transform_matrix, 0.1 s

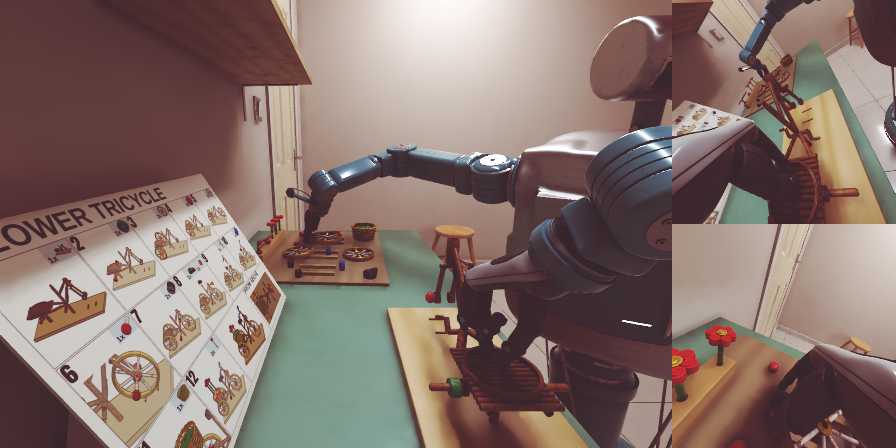R 282 -743 824, 19 -27 -94, -82 -57 0, 16, tips 15 26 124, 15 70 125, 6 44 74. L 579 -75 892, 0 0 -100, 29 96 0, 0, tips 15 -37 124, 16 -56 125, 6 -44 74. Base. Camera 923 10 1121, -69 -67 -25, -69 72 -1
right matrix: 0.542 -0.818 0.192 0.282 -0.773 -0.575 -0.269 -0.743 0.331 -0.003 -0.944 0.824; gripper: 0.016; thumb: 0.015 0.026 0.124; index: 0.015 0.070 0.125; middle: 0.006 0.044 0.074
left matrix: -0.957 0.290 0.000 0.579 0.290 0.957 -0.005 -0.075 -0.001 -0.004 -1.000 0.892; gripper: 0.000; thumb: 0.015 -0.037 0.124; index: 0.016 -0.056 0.125; middle: 0.006 -0.044 0.074
base: 0.000 0.000 0.000

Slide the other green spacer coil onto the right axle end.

right matrix: 0.542 -0.818 0.192 0.283 -0.773 -0.575 -0.269 -0.743 0.331 -0.002 -0.944 0.824; thumb: 0.015 0.025 0.124
left matrix: -0.957 0.290 -0.001 0.579 0.290 0.957 0.000 -0.074 0.000 0.000 -1.000 0.887; thumb: 0.015 -0.036 0.125; index: 0.016 -0.057 0.126
